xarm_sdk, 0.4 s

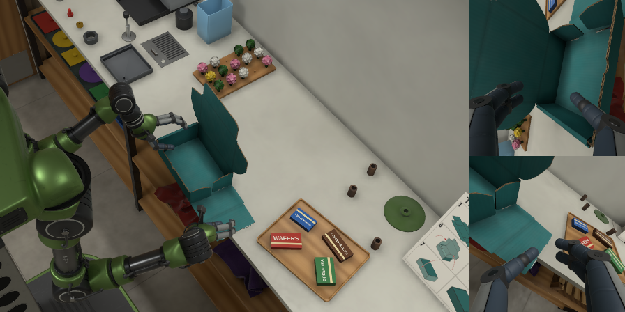R 496 -273 85, 83 9 -55, 41 -77 49, 26, tips 0 -22 145, 12 21 147, -12 21 146. L 547 58 133, 75 -41 -53, -59 -4 -81, 73, tips 0 46 146, 12 -44 147, -12 -44 147. Base. Camera -76 -942 1679, 38 44 -81, 80 -60 5
right.set_servo_cartesian([496.4, -272.9, 85.4, 138.4, -42.2, 59.2])
right.set_gripper_position(174)
right.move_thumb(0.0, -22.0, 145.0)
right.move_index(11.5, 21.2, 146.6)
right.move_middle(-11.5, 20.6, 146.3)
left.set_servo_cartesian([547.4, 57.6, 132.7, -123.1, -15.6, -109.0])
left.set_gripper_position(490)
left.move_thumb(0.0, 45.7, 145.8)
left.move_index(11.5, -44.1, 146.7)
left.move_middle(-11.5, -44.2, 146.7)
base.move(0.0, 0.0, 0.0)

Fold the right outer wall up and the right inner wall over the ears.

right.set_servo_cartesian([497.2, -272.9, 84.5, 138.5, -41.9, 58.9])
right.set_gripper_position(177)
right.move_thumb(0.0, -22.2, 145.1)
right.move_index(11.5, 20.8, 145.9)
right.move_middle(-11.5, 21.7, 146.5)
left.set_servo_cartesian([563.3, 44.9, 121.3, -151.8, -31.6, -53.4])
left.set_gripper_position(491)
left.move_thumb(0.0, 45.4, 145.8)
left.move_index(11.5, -44.4, 146.7)
left.move_middle(-11.5, -44.5, 146.7)
